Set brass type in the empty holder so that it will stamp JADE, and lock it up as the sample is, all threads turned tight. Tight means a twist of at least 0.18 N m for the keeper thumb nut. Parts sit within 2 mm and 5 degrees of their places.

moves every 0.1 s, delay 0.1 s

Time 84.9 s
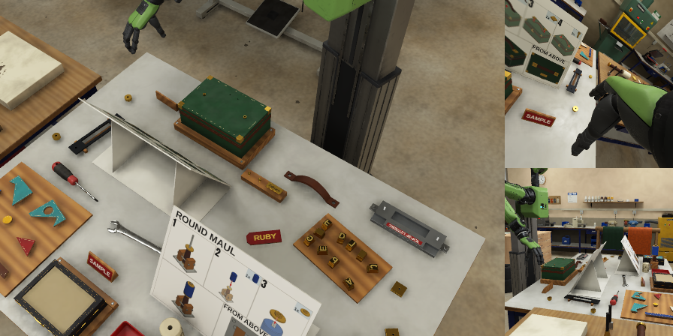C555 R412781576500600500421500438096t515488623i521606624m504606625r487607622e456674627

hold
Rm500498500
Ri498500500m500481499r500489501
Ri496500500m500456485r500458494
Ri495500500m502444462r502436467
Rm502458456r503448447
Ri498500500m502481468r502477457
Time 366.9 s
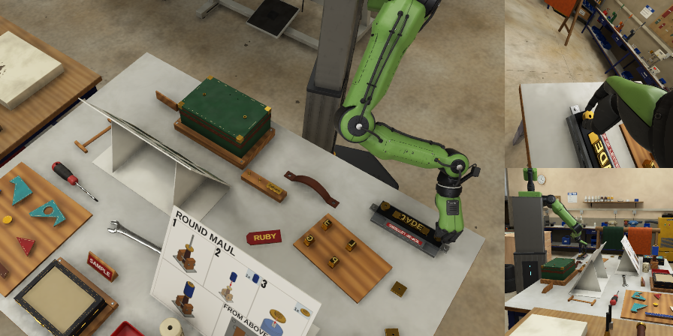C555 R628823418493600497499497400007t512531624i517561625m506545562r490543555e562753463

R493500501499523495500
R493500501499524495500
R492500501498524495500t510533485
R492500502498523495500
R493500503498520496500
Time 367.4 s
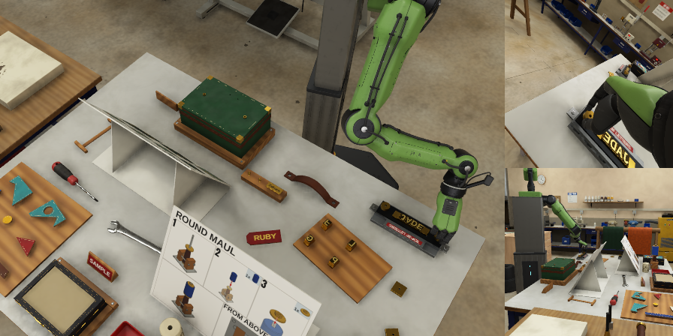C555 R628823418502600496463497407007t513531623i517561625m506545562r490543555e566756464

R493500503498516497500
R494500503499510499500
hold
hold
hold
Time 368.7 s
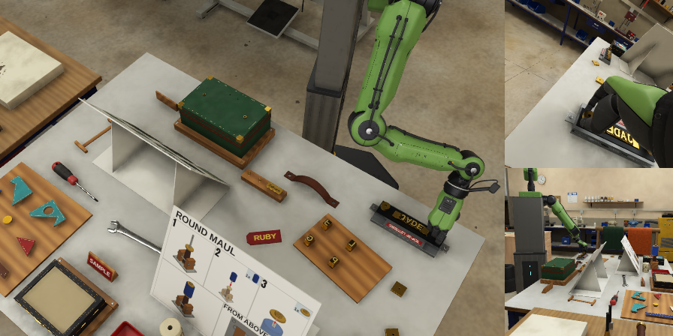C555 R627823418508599490435498424007t517531624i517561625m506545562r490543555e571759465

R494500506498512499500
R494500506499507499500
hold
hold
hold
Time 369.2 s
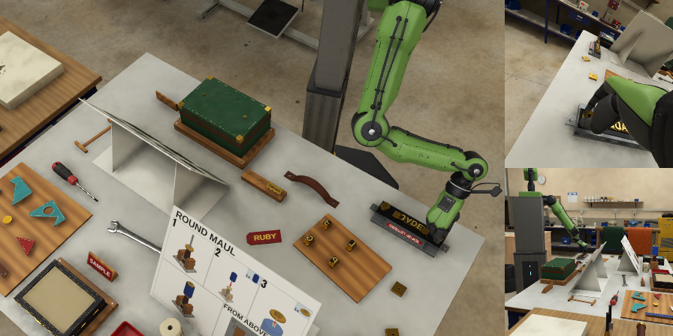C555 R627823418510599486424498435007t517531624i517562625m506545562r490543555e573760466

hold
Rt503518494i502485494
Rt500499500i500499500
Rt500499500i500501500
Rt499498500i499502500
Rt499498499i500503499
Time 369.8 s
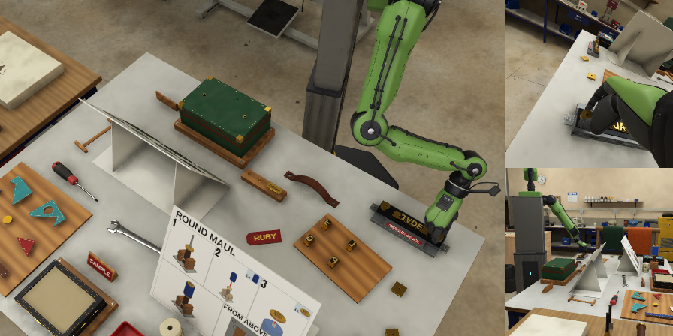C555 R625823419509599486424498436013t518527624i517564625m506545562r490543555e572760466

Rt498495500i499507500m500499503r500499503
Rt497495500m500499506r500499505
Rm500500507r500499505
R500499500501496501500t499499500i499501500m500500506r500499505
R500498501502489503500m500500505r500499505
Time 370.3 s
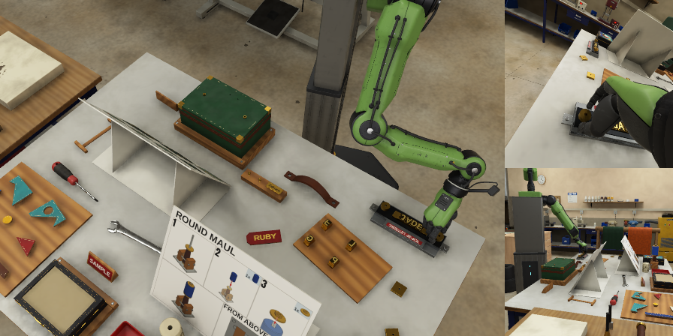C555 R625823419509599486424498435021t515522624i516571625m506544569r490542560e572760467

R501498500504477506500t500501500m500499504r500499505
R502498498506463510500m500499503r500499503
R502499498506454512500m500500502
R502500500504452513500
R503500501502452513500
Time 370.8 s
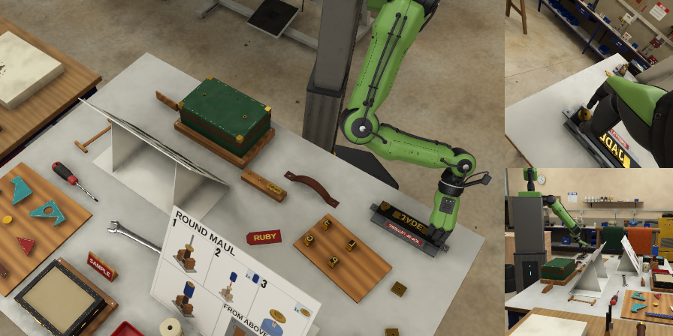C555 R625822419495600497483496402019t516523624i515571625m506544574r490540566e563753463

R503500502500452513500
R502501502498452512500
R501501503497452510500
R501501503496456508500
R500501503496464506500
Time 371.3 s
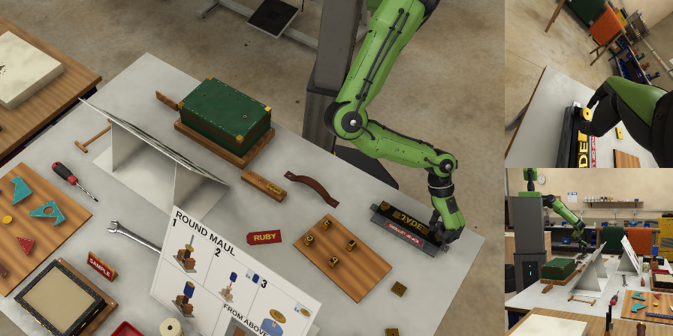C555 R626822419482597484559498419020t516523624i515571625m506544574r490540566e555744459

R499501502497476504500
R500500502499489501500
hold
hold
R499500500
hold
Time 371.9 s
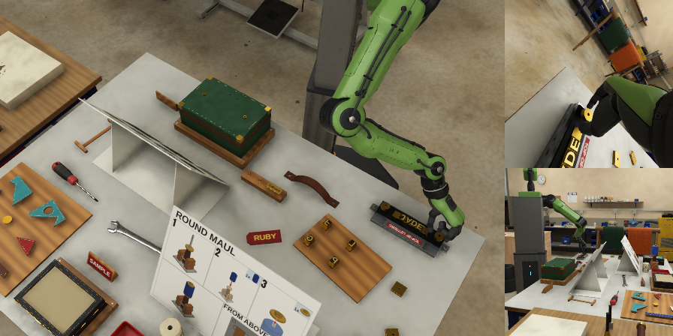C555 R626822420483596476580499440020t516523624i515571625m506544574r490540566e551738455

hold
hold
R501501499t500502500i500498500
R502502498t500509498i501492498m500500498r500500499
Rt501520495i502481495m500500497r500500497
Rt503530490i504472490m500500497
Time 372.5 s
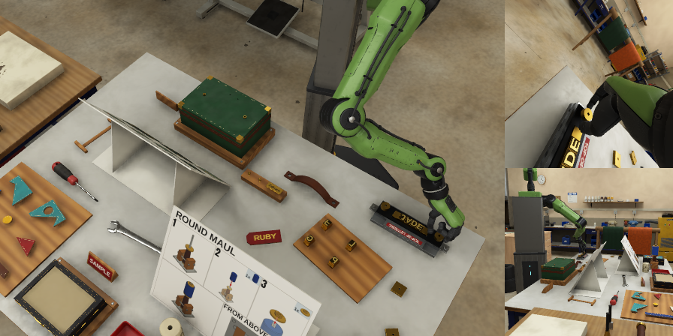C555 R626823419483596476580499440013t516528623i516567624m507544573r490540565e552739456

Rt503528489i505471488m500500497r500500497
R500500500500501500500t502529488i504471487m500500497r500500497
R500500499500505500500t502526490i504474490m500500497
R499499498501511499500t503529488i505471488m500500497r500500497
R499500497502516497500i503472488m500500497r500501497
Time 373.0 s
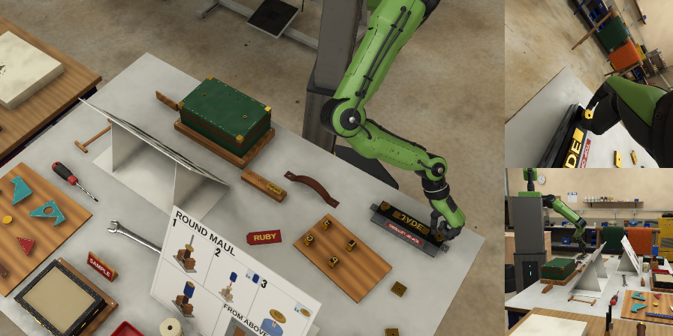C555 R627823419483596477578499438007t515531623i517563624m507544569r490541561e552740456

R499500497502519497500t504532486i502471487m500500497
R498500497502521497500m500500497r500501498
R498500497502522497500
R496500497502522496500t509533485i503473487m500501498r500501498
R495500496502522496500
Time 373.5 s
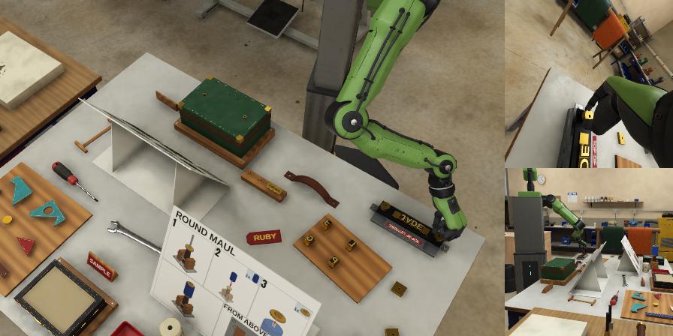C555 R628823419483598487553498415007t511531623i518561624m507544564r490542557e555745459

R494500496501522496500
R493500497501523497500
R493500497501523496500t512534485i503474488r499501500
R492500498500522496500
R492500498500522496500t513533485
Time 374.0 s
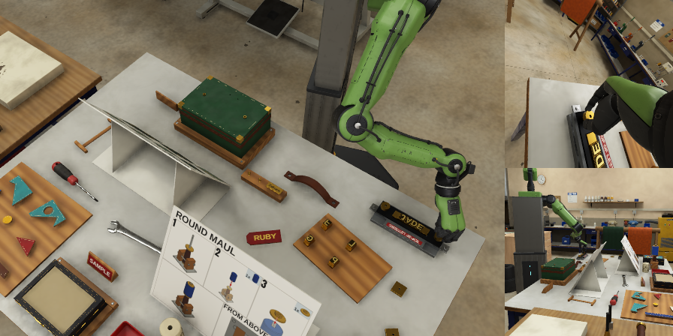C555 R628823419489599495517497402007t510531623i518561624m507545563r490543556e560750461

R492500498500523496500
R493500499499523495500t514533485
R493500499499522495500
R492500500499519496500
R490501501499515498500t506527487
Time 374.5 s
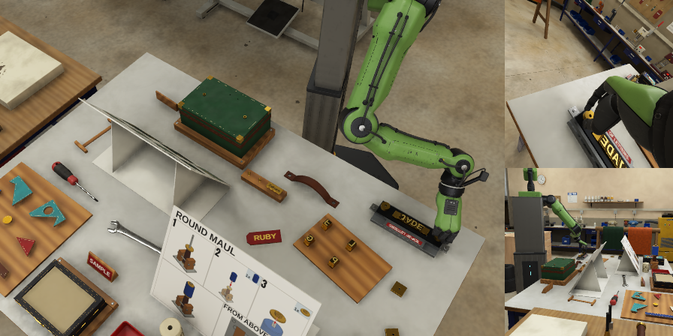C555 R628822418498600497479497402001t518536622i519559624m507545563r489543556e564754463

R491500504500509499500t495512495i503474487
hold
Rt495513494i503474487
Rt496515493i504473486
hold
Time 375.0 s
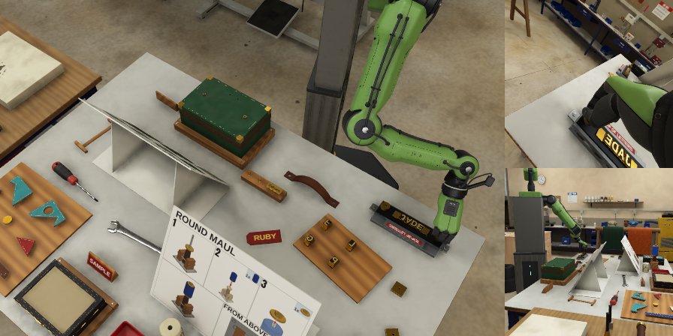C555 R629822417501600496466497406000t523550618i517555624m507545563r489543556e566756464

Ri504472485
Rt496516491i504471484
hold
Rt497516491
Rt495506497i502480491m500499502r501499502
Rt493487504i500500499m500500506r501497506
Rt491473506i497513501m500499510r500499507
Rt491473506i498515501m500499509r500498508
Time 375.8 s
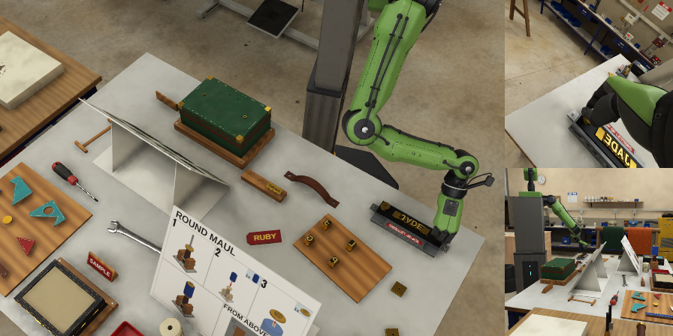C555 R628822417501600496466497406000t524550619i519556625m507544565r490542558e566755464

Rt488469506i498513501
Rt485465506i498506500
Rt484461506
Rt482459505i499499500
Rt491487500
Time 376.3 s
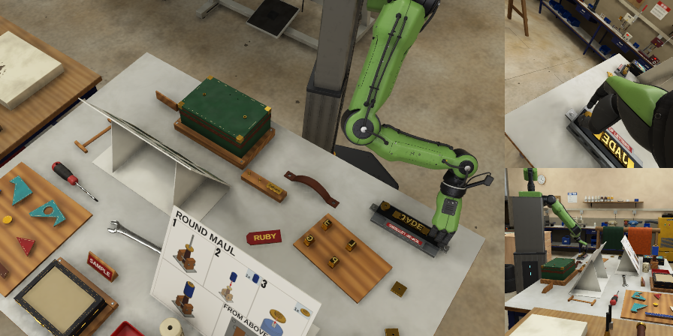C555 R626823419500600496465497406027t514515625i515572625m507543574r490540566e565756464

R500500499500499501500t501508500
R500499500501493503500t505515500
R499498502501485505500t505513500
R499498503501473508500
R501499502501463510500
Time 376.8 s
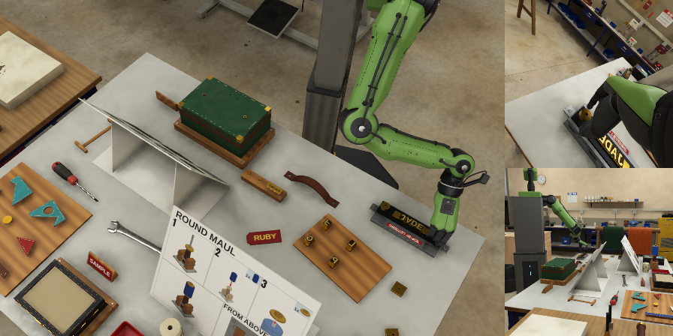C555 R626822419496600497476496403022t514520624i515571625m507543574r490540566e564754463

R502500501500458511500
R502501502499457510500
R502501503498457509500
R501500503497459508500
R500500503497465506500
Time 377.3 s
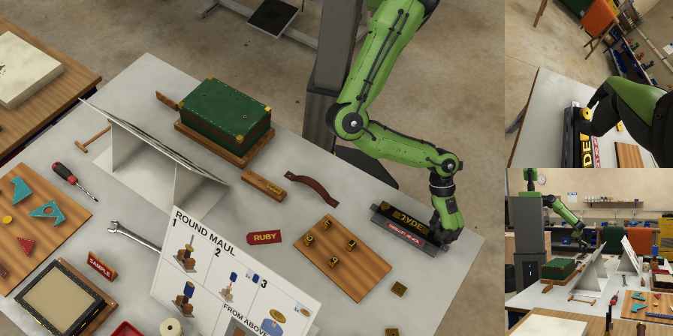C555 R626822419482598488549498413020t514522624i515571625m507543574r490540566e555745459

R499501502497472504500
R499501501498484502500
hold
R500500501500500500500
hold
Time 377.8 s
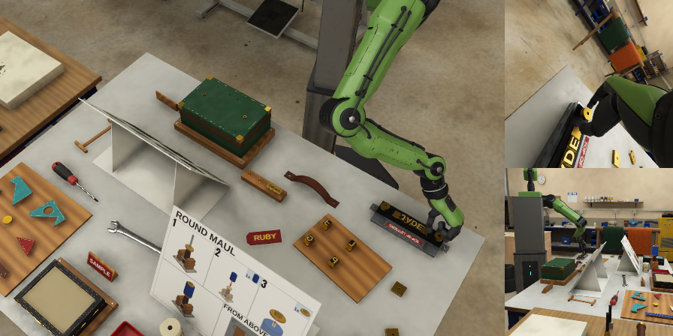C555 R626822419483596476580499440020t514522624i515571625m507543574r490540566e551738455

hold
hold
hold
R501501499t500502500i500497500
R502502497t501508498i501491498m500500498r500500499
Rt500504500i500494500m499500500r500500501
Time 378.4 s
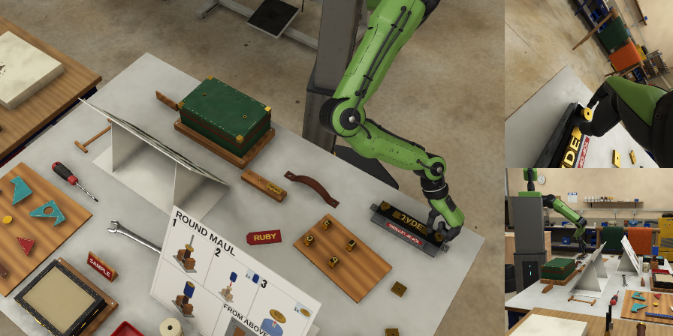C555 R626823419483596476580499440018t515523624i515570625m507543574r490540566e551738455

Rt500503500i500496500
R501500500500500500500t500501501i500502501r500500501
Rt500503501m500501501
Rt500504500
Rt500505500
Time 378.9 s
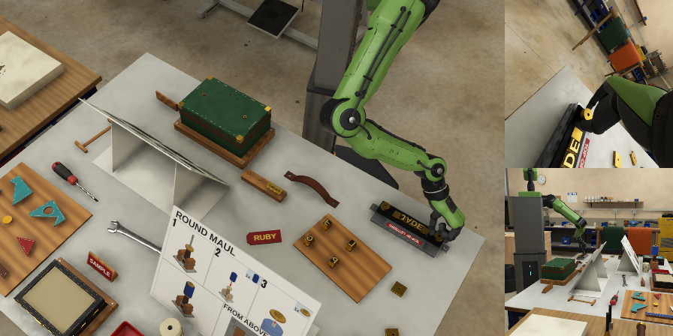C555 R626823419483596476580499440012t515529625i516568626m506543574r490540567e552739456

Rt500506498i500492498r500500499
Rt501518494i502480494m500500497r500500497
Rt503530488i504470488
R500499500500501500500t504534484i506468485m500500497r500500497
R501499500501505499500t504534485m500500497r500500497
R501500501502510498500m500500497r500500497
